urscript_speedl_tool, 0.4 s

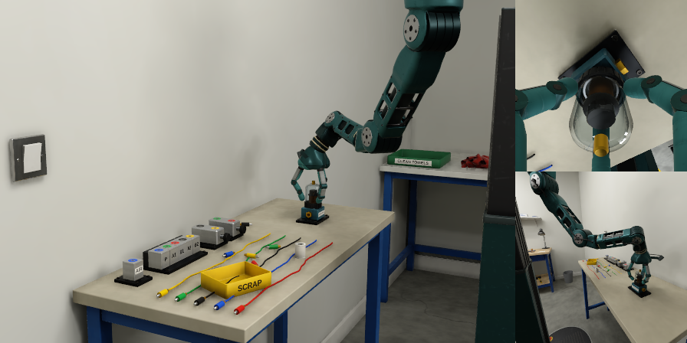R 178 442 1946, 0 100 -1, 99 -1 -11, 51, tips 0 -35 152, 29 17 151, -29 16 151. Base. Camera 519, 0 18 98, 100 0 0

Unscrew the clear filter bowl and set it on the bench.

speedl(in_tool([0.000, -0.001, -0.002, 0.01, 0.01, 1.78]), a=5)
rq_move(176)
set_thumb([0.000, 0.010, 0.000])
set_index([-0.003, 0.000, 0.003])
set_middle([0.003, 0.000, 0.003])
set_base([0.000, 0.000, 0.000])
